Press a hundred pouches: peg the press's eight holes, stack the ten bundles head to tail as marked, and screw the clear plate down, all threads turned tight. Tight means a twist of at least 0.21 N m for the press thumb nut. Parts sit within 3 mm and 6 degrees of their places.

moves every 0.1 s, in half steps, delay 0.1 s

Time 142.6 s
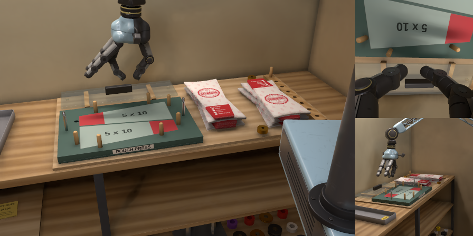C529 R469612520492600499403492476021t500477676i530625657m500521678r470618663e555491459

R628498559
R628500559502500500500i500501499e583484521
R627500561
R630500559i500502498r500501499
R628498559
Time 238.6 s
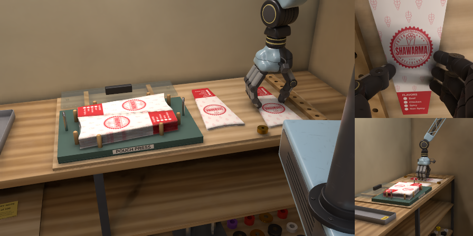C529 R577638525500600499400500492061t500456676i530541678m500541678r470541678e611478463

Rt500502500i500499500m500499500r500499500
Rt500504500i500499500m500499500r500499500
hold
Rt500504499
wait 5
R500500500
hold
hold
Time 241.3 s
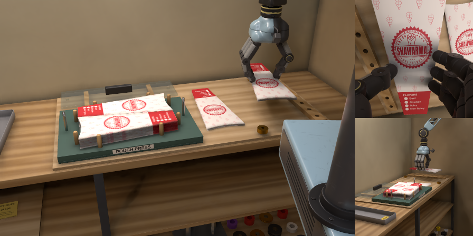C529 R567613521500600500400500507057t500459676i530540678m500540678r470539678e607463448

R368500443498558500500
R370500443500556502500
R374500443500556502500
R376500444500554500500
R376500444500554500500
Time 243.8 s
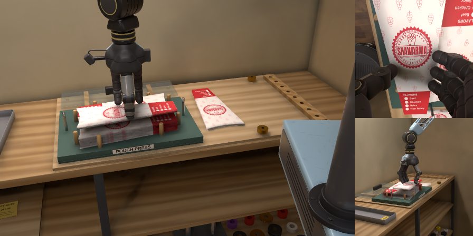C529 R469619478501600500486500599056t500460676i530539678m500539678r470539678e538473426

R500520498
R500510500t500499500i500501500m500501500r500501500
Rt500494500i500505500m500505500r500505500
R502494500t500491500i500508500m500508500r500508500
R502488500t500491500
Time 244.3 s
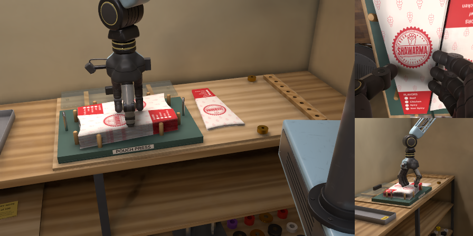C529 R469624478501600500486500599057t500459676i530540678m500540678r470540678e536475427

R508472505r500505500
R517456511500502500500t500499500i500501500m500501500r500501500
R542450532502512500500
R568460550500526500500i500499500
R589478566500544500500
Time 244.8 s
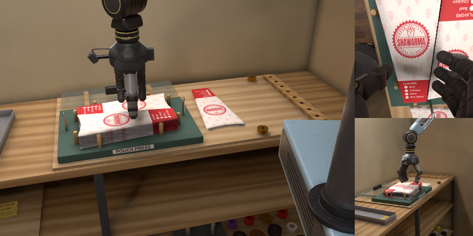C529 R473616481500600501489499599072t500452676i530547678m500547678r470547678e541470426

R596492572500558500500
R598500574500564500500
R598500574500566500500
R600500574500566500500
R600498572500564500500
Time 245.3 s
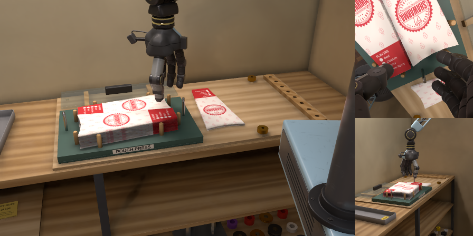C529 R496614498501600501536499593071t500452676i530546678m500546678r470546678e549467430

R600500572500564498500
R598504574500564498500
R594518572500564498500
R587536565500560500500
R566560548500546500500
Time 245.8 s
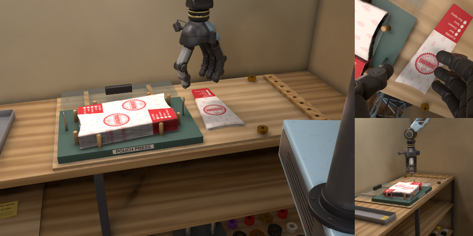C529 R521615516501600500580499559071t500452676i530546678m500546678r470546678e553469436

R544572532500530500500
R519566514
R507548507502504500500
R502522500
R500508498
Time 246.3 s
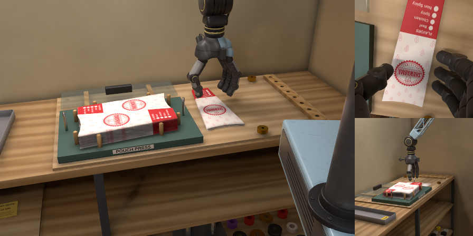C529 R531629524501600499592499538071t500452676i530546678m500546678r470546678e552478446

hold
hold
hold
R500518500500506498500
R498536500500510498500
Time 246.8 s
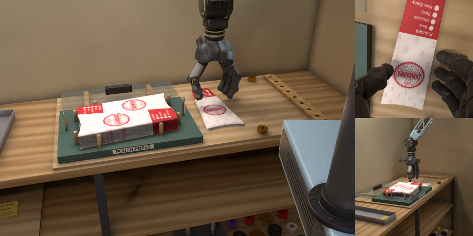C529 R531630524501600500592499538071t500452676i530546678m500546678r470546678e552478446

R498542500
R500532500500504500500
R502514500
hold
R500502500
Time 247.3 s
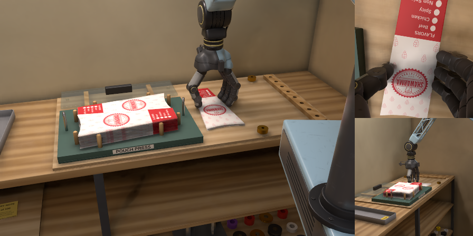C529 R530638524502600500594498534071t500452675i530546678m500546678r470546678e549483449

Rt500502500i500498500m500498500r500498500
Rt500505500i500495500m500495500r500495500
hold
Ri500495500m500495500r500495500
Rt500505500i500495500m500495500r500495500
Rt500505500i500495500m500495500r500495500
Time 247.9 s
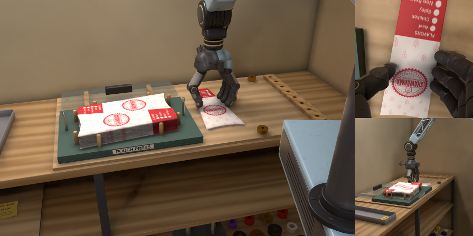C529 R530638524502600500594498534062t500456676i530542678m500541678r470541678e549483449

Rt500500501i500495500m500501500r500500501
Rt500501500i500499500m500499500r500499500
Rt500504500i500498500m500498500r500498500
Rt500504499
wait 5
R502500500
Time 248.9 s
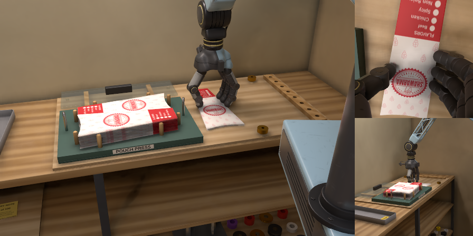C529 R530638524502600500594498534061t500456676i530541678m500541678r470541678e549483448

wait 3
R500500500t500505499i500498499r500498499
R500498500t500506499i500497499m500498499
hold
R500496500
R500496500m500498500
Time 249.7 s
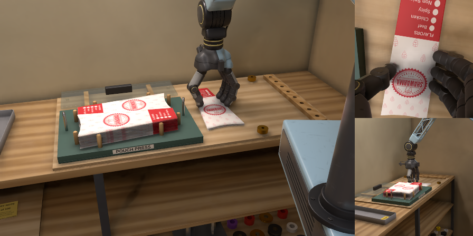C529 R530637524502600500594498534060t500457675i530540678m500540678r470540678e549483448

R500496500r500498500
R500494500
R500490500
R500478500
R502464500
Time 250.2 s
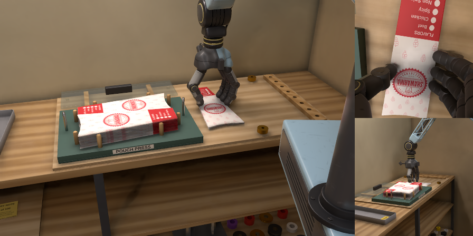C529 R530636524502600500594498534058t500458675i530540678m500540678r470540678e550482448

R502442500
R498424498500496500500
R485414493500478500500
R467416487500456500500
R441438481500442500500
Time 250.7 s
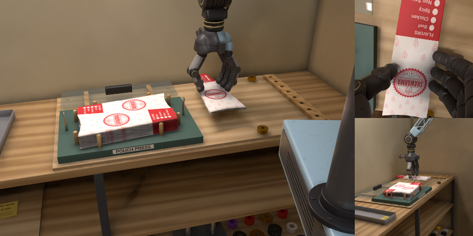C529 R530621523502600500592498539057t500459675i530540678m500540678r470540678e553474441

R424462476498438500500
R410486471498438500500t500503500
R406494470500438500500
R406500468500440500500
R406500468500440500500
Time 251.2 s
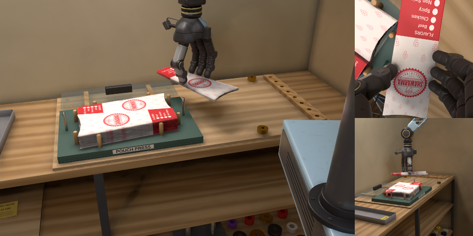C529 R511612517502600501561499580057t500460675i530539678m500540678r470540678e552471437

R408502468500440500500
R406500468500440502500
R406498468500440502500
R406498470500440502500
R408500470500440500500
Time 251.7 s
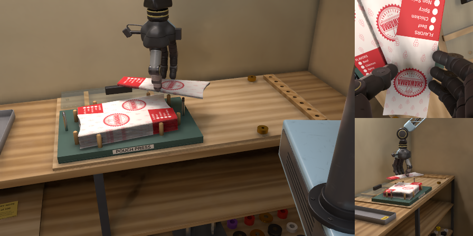C529 R487612509501600501512499599056t500460675i530539678m500539678r470540678e546475437

R408500470500442500500
R414502471500452500500
R424506474500466502500
R443510481500484502500
R463512487
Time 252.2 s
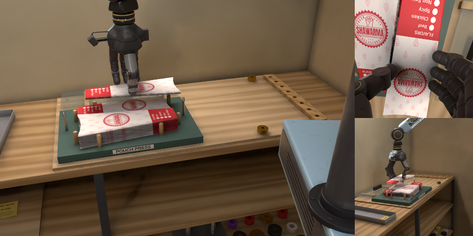C529 R465613502501600501468499595056t500460675i530539678m500539678r470539678e539481438

R482508495
hold
R502500500
hold
hold
